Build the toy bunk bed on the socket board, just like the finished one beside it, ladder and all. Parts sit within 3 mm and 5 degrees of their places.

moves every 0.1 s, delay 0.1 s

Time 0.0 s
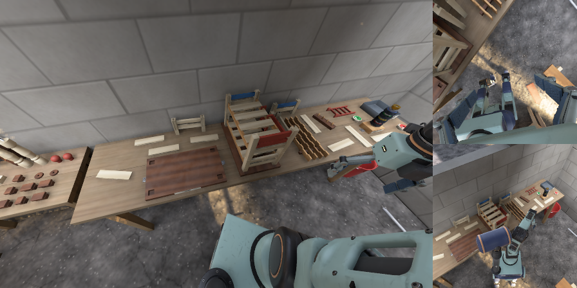C553 R606606293500600500594500465138e545499242

hold
R500492500
R500479500
R500479500
R500489500
R500498500
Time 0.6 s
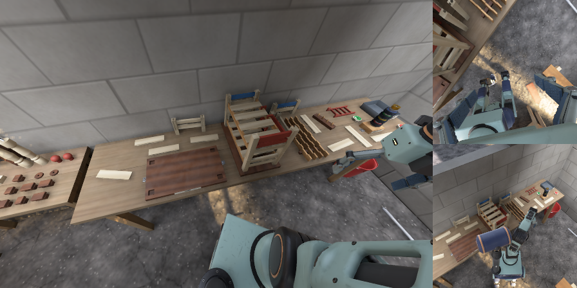C553 R607599293500600500593500465138e544499240

hold
hold
B501500504
B503499514
B507498528
B511497541
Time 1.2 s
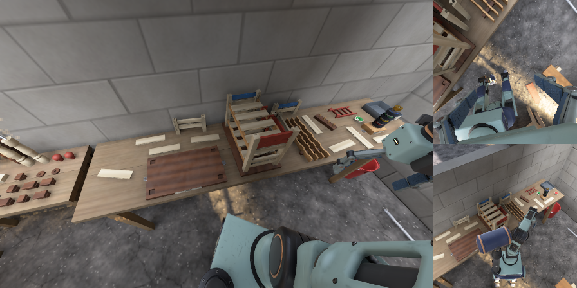C553 R606599293500600500593500465138e544499239

B514496553
B516496563
B517496570
B518496574
B518495574
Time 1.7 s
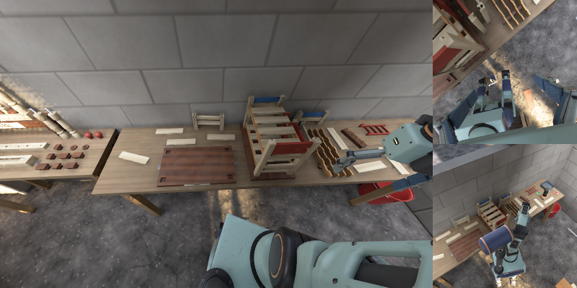C553 R606599293500600500594500465138e544499239

B518495573
B518496570
B516496562
B513497552
B510497541
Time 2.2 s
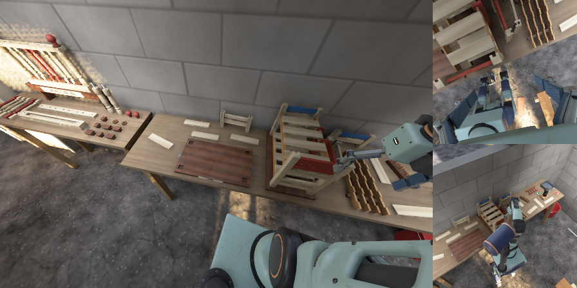C553 R606599292500600499594500465138e544499240

B507498527
B503499513
hold
hold
hold
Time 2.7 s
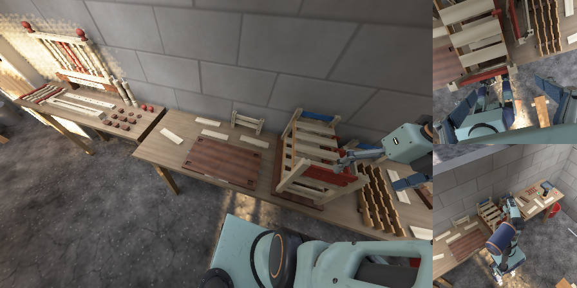C553 R606599293500600500594500465138e544499239

hold
hold
R509494507500500500460
R520488514500500500460
R531491523500499500460
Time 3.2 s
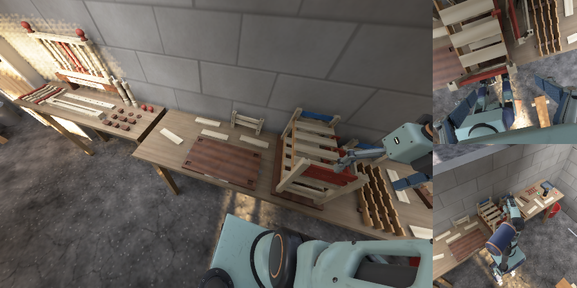C553 R608598294500600500593500465136e544499241

R537498528500499500460
R541503530500499500460
R540508529500499499460
R538517527501500499460
R535526526501500499460
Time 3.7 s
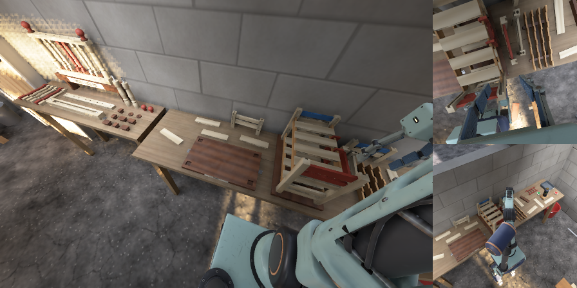C553 R627597307499600499594500466070e555502265

R533532524501499499500
R531533524
R531532523
R532533523
R531534523501499499500
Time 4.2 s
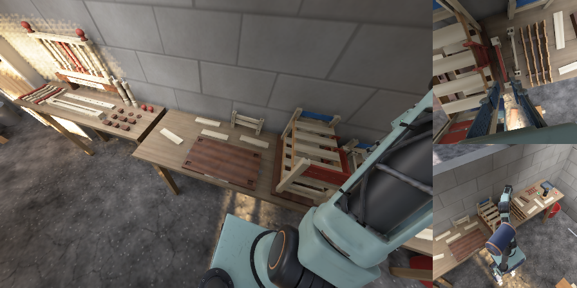C553 R645613320499600500594500466030e571514286

R529535521
R524532518
R520527515
R511515509
R503505502
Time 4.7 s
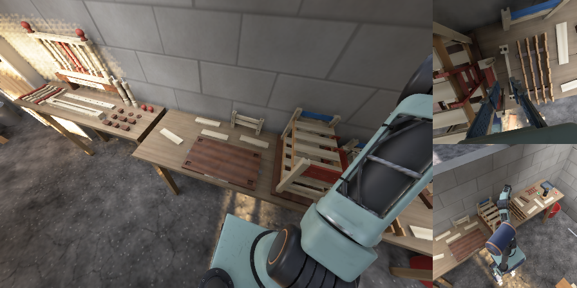C553 R660630331499600500595500467030e585529297

hold
hold
R503516497500502500500
R506532494500505500500
R506541494500505500500
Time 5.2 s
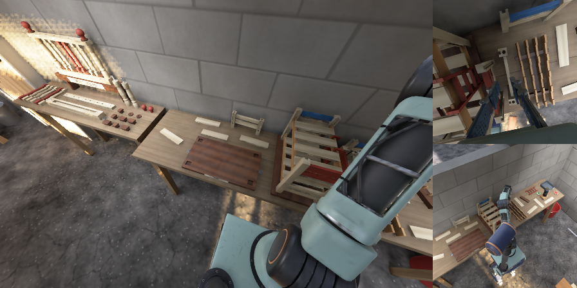C553 R661634331500600500594500466030e587531298

R504538496500504500500
R501530497e506513507
R501521499e503509506
R500510500e501504503
R500503500e500501501
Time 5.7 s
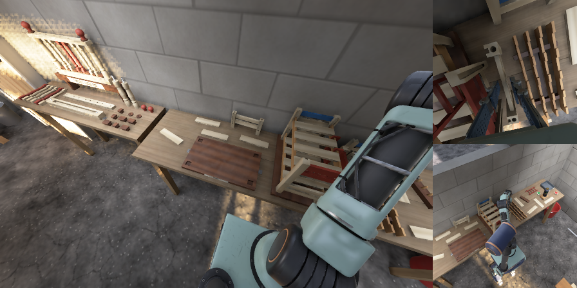C553 R663652328500600500592500461030e591539301

R500500500
R500500500500500499470
hold
hold
hold
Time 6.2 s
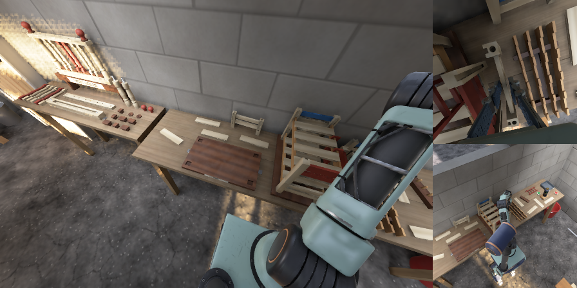C553 R663653328501600500592499461017e591539302

hold
hold
hold
hold
R500493500
R499483501
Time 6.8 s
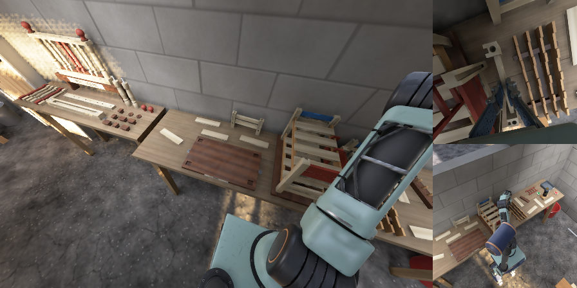C553 R663653328501600500592499461009e591539302

R498471502
R496462503
R494453503500500501500
R493447505
R493446506
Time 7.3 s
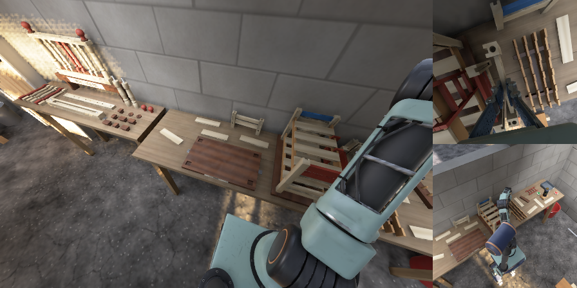C553 R661637330501600500592500461009e586531298

R492446506
R489448507
R485449510
R475456515e479487497
R467464519500499500500
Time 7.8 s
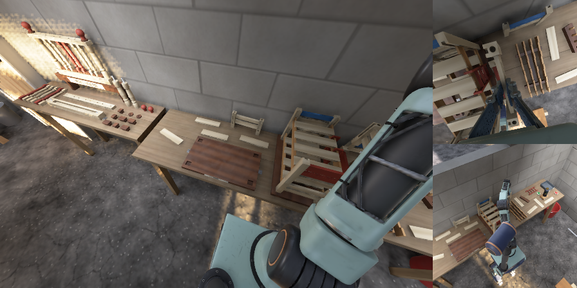C553 R656608334500600500592500461009e579522293

R458471521
R454479518
R451488515
R448496513
R447500511
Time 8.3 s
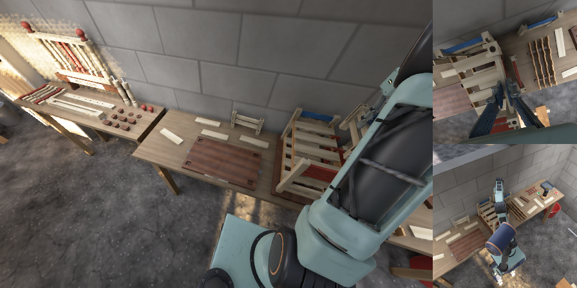C553 R634594344501600501592499462009e564514290

R447500509
R446501507500499501500
R446502504
R444503502
R445502500
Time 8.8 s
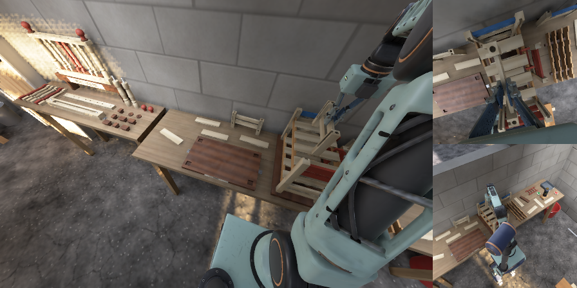C553 R604595348501600501593499462009e550506280

R446503498
R448505496
R457515495
R466528495
R474540495
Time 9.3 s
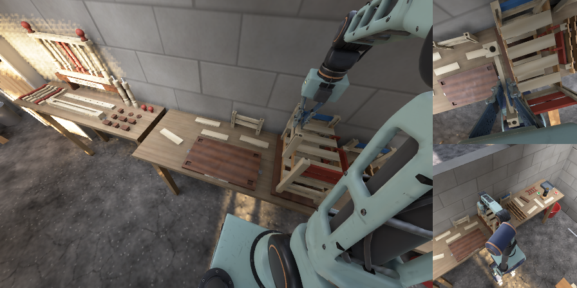C553 R577598347501600501593499462009e543502270

R477547494
R478549494
R478549494500499500500e491506517
R478548493
R478548493
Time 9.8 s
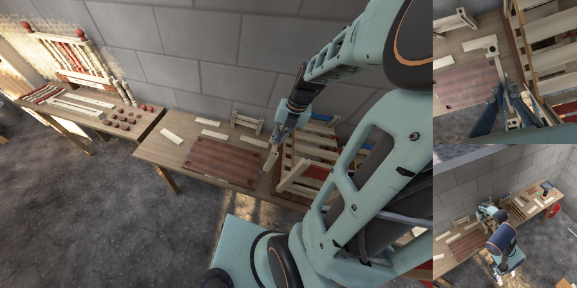C553 R564623344501600501593500463009e540504275

R481543494
R484536495
R492519497
hold
hold
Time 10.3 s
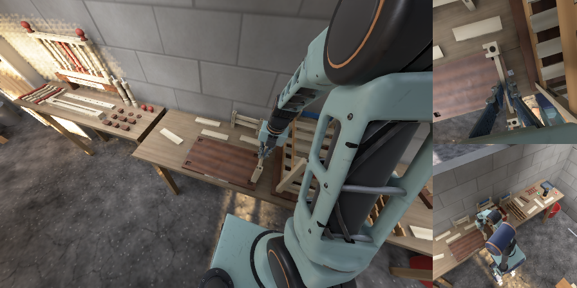C553 R555643341501600500593499463009e537508284

hold
R495501499500499500500
R491503498499498500500
R490506497499497500500
R492508498
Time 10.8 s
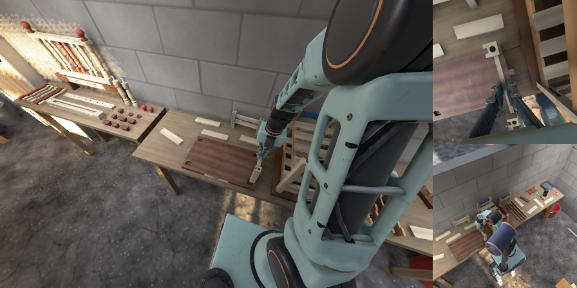C553 R553644341501600500594499465009e536508285

R495510499500498500500
R498511500500499500500
R500511500
R500509500
R500504500
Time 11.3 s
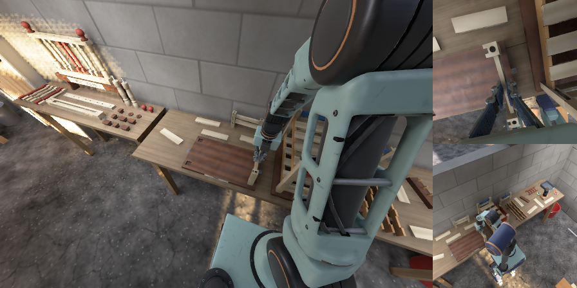C553 R551649340501600500594499467009e535510288

hold
hold
R501500500500500500521
hold
R500500500
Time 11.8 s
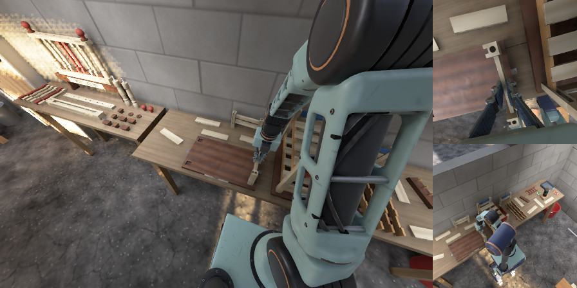C553 R551650340501600500594499467013e535510289

hold
hold
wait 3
R500489500
R500478501500500500508
R502471506501500500500
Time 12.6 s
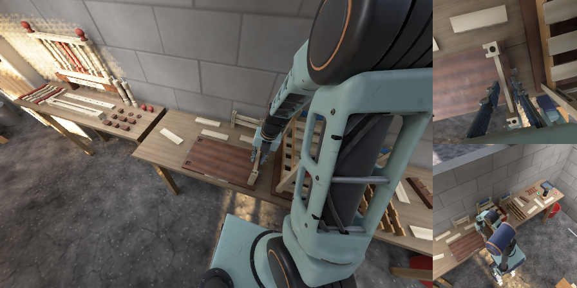C553 R551649340501600500594499467030e535510288

R504472515501500499500
R507478530503501499500
R510485543504501499500
R513492549505501498500
R514497552506501498500
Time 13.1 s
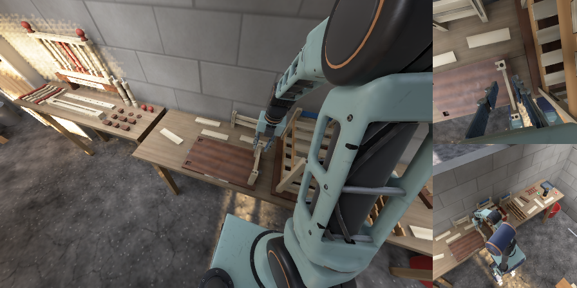C553 R554636352502600504594500466038e536508286

R513499552506501498500
R513500553506500498500e498518528
R513500553507500498500
R513499553507501498500
R514499553507501498500
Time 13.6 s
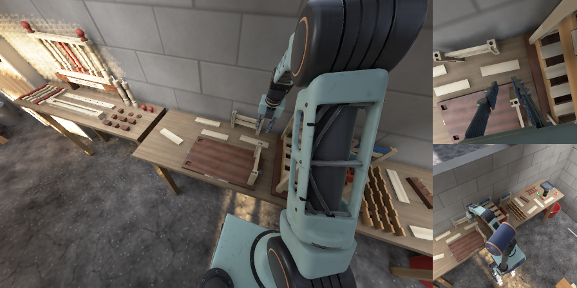C553 R561635380506599514594499465038e536518300

R513500552507501498500
R512500546506501498500
R509499538505500498500
R505500522
hold
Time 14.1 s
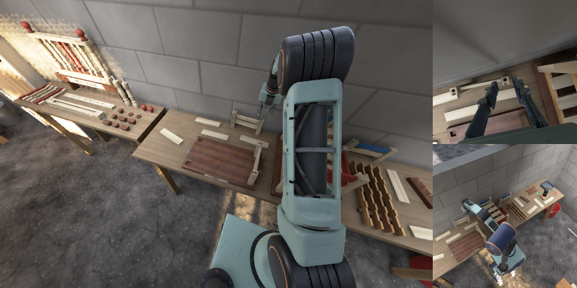C553 R568635406509597522593499464038e538530313

R500500500
hold
R500501500
R499508497498502501500
R498517493495503502500
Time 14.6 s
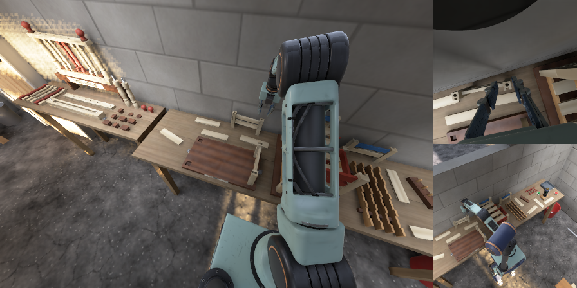C553 R569635408510597524593500464038e539531314

R498522493495503502500
R499522496496502502500
R500517498
R500513499
R500506499
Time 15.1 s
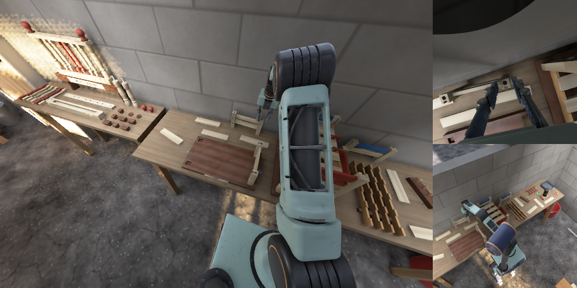C553 R568645405507598517592500460038e539536318

hold
hold
R500500500500500500462
hold
hold
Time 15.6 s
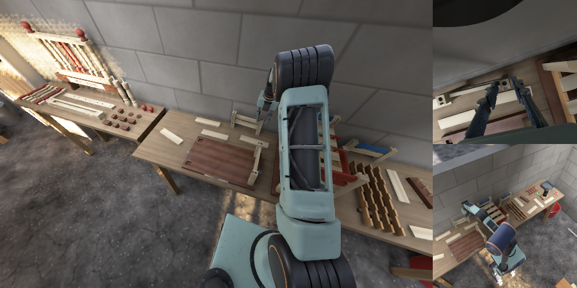C553 R568646405507598517592500460035e539537319

hold
hold
hold
hold
hold
R499493500
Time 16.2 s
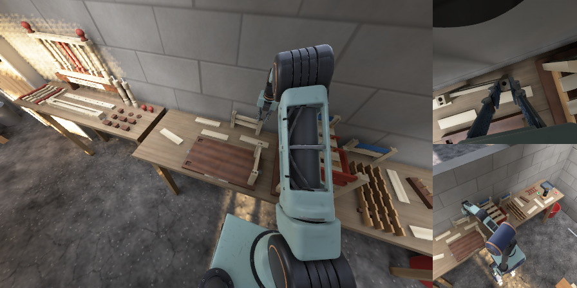C553 R568647405507598517592500460024e539537319

R497485499500499500500
R489482498500494500500
R480483497500490500500
R471488495500486500500
R466490494500482501500
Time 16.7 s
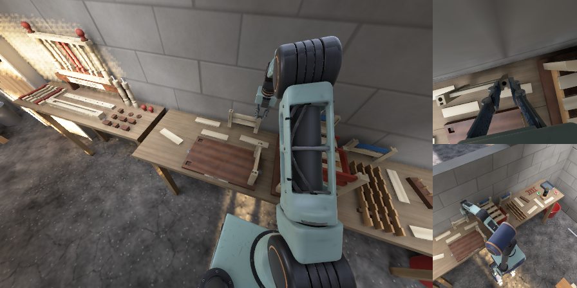C553 R562639404506598517595499470024e538533316

R465493493500481501500
R465494494500482501500
R463495494500482500500
R463497493500481501500
R464498493500481501500
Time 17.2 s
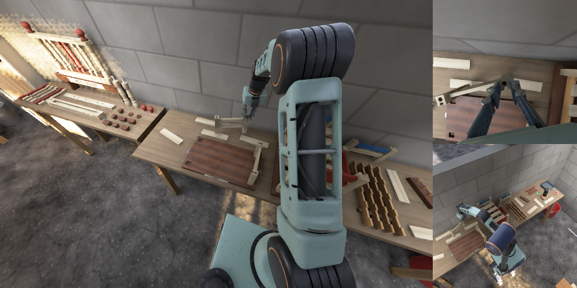C553 R542636400500598518600499505024e535527311

R465499493500481501500e492497495
R464500493500482501500e492498496
R464500494500482501500
R465499494500482501500
R465499493500481501500
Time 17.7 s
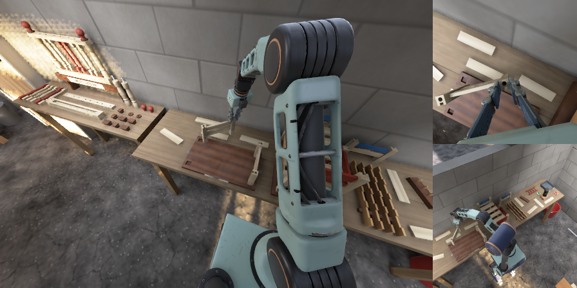C553 R523636397493598517592500539024e531525308

R464499493500481500500
R464500493500482500500
R463500493500482501500
R464500493500481501500
R465500493500481501500
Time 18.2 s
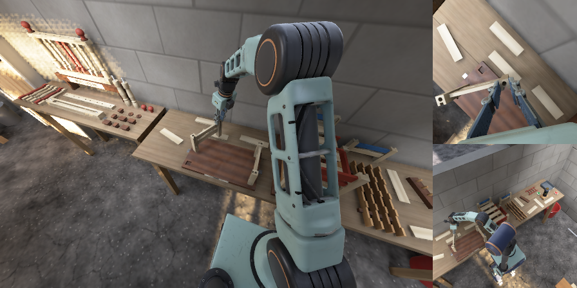C553 R503636393487598514573500568024e528525308

R464500493500481501500
R464500493500482501500
R465500494500482501500
R469503494500484500500
R475507495500487500500
